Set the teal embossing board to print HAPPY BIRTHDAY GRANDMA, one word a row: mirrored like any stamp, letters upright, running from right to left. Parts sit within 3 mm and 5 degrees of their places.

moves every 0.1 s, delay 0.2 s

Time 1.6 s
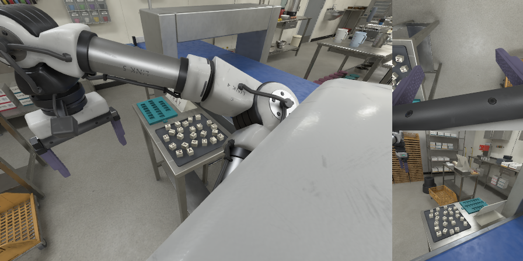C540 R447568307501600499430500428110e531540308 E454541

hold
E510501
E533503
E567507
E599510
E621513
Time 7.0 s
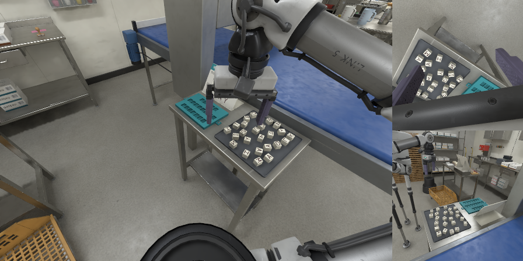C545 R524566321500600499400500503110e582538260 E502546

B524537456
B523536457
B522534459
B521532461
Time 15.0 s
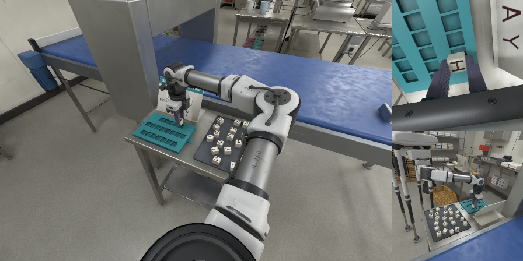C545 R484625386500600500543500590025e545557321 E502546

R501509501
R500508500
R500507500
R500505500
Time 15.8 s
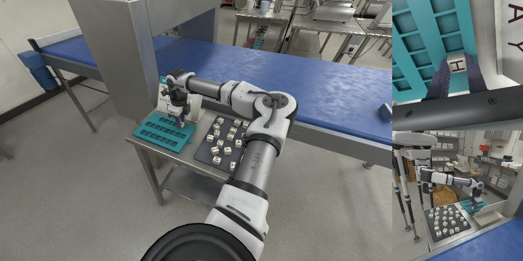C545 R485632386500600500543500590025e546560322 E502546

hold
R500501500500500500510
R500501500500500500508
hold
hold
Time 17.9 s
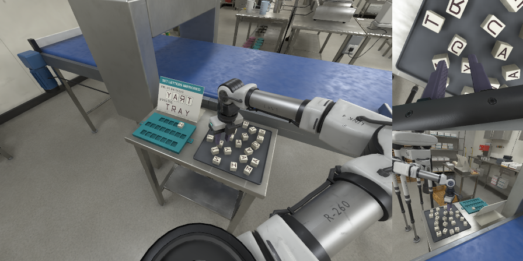C545 R530625352500600501595500532033e578547282 E502546

R531505478499515500500
R522507485499510500500
R513506491500506500500
R505503496500503499500
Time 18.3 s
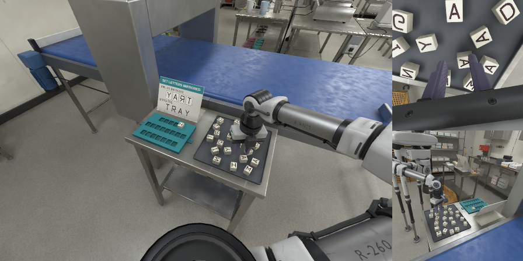C545 R546626341500600500600500506033e584545264 E502546

hold
hold
hold
R500503500
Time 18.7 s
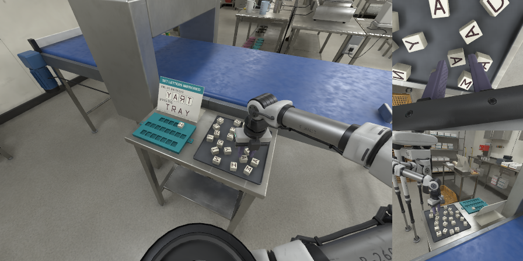C545 R548628339500600500600500502033e585545261 E502546

R499507499
R499509499
R500508499
R500507500
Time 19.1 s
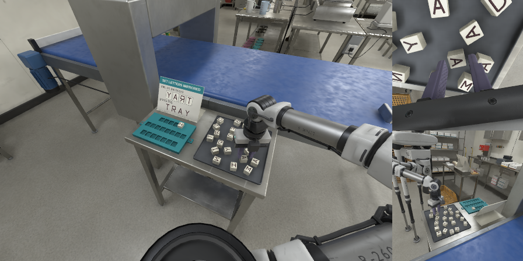C545 R548630339500600500600500502033e585546261 E502546

R500506500
R500505500
R500503500
hold
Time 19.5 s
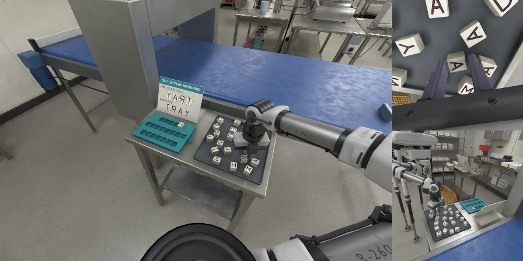C545 R548633339500600500600500502033e585547262 E502546

hold
R500500500500500501467
hold
hold
hold
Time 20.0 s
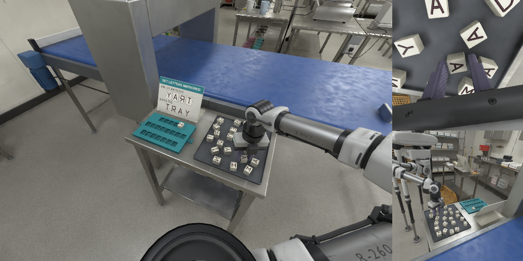C545 R548633339500600500600500502033e585548262 E502546

hold
hold
R500499500
R500495500
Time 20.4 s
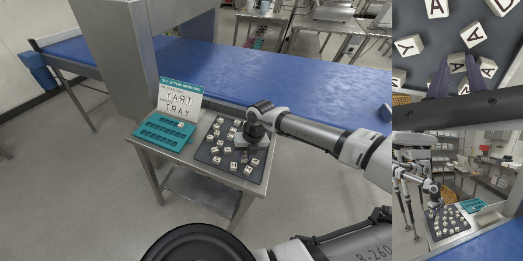C545 R548633339500600500600500502025e585548262 E502546

R500489500
R500485500
R499484501
R493487505500497500500
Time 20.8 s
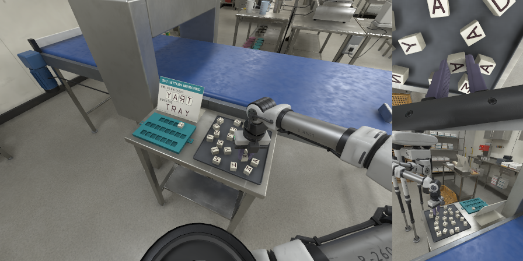C545 R548630339500600500600500502025e585547261 E502546

R485491510500493500500
R475494517500489500500
R466494524500485500500
R456495531500480499500
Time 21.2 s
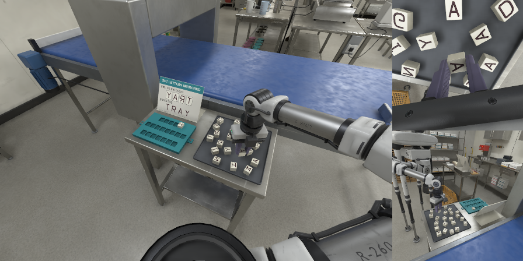C545 R543625342500600500600500509025e584545263 E502546

R449495536500477500500
R446496538500476500500
R445497538501476500500
R445498538501475500500
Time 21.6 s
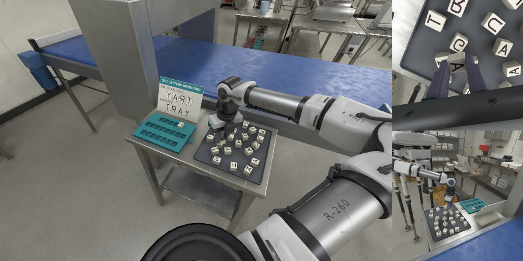C545 R524623356500600499592500539025e578546283 E502546

R446498538501475500500
R446499538501476500500
R447500537501476500500
R453502533500479500500
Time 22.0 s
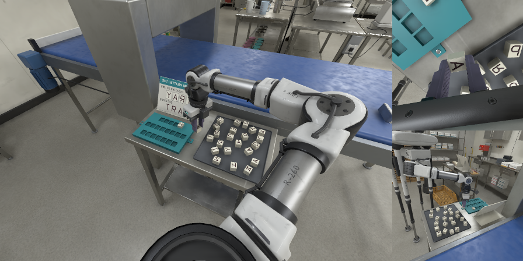C545 R501622373500600500572500570025e563550305 E502546

R461502528501483500500
R472504520501487500500
R481505514501491500500
R491509507
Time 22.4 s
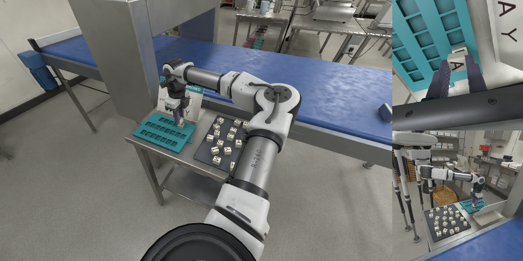C545 R482623386500600500549500587025e545555321 E502546

R498511502500499501500
R501508500
hold
R500500500
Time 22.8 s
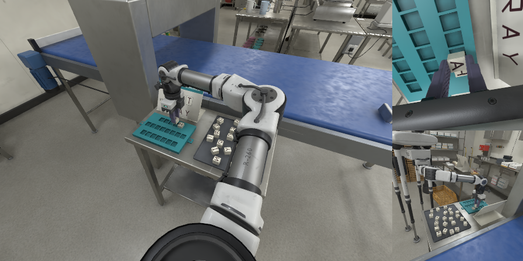C545 R478626389500600500543500590025e540558324 E502546

hold
R500500500
R500504500
R500508500
R500509500
R500508500
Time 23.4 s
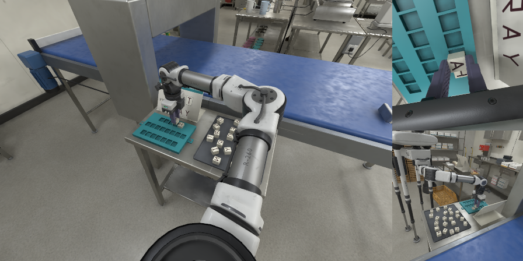C545 R478627389500600500543500590025e540558325 E502546

R500507500
R500505500
R500504500
R500503500
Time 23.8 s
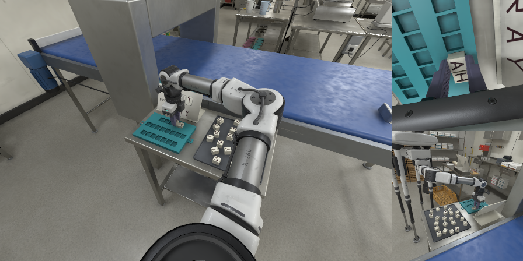C545 R478631389500600500543500590025e540560325 E502546

hold
hold
R500501500500500500510
R500501500500500500508
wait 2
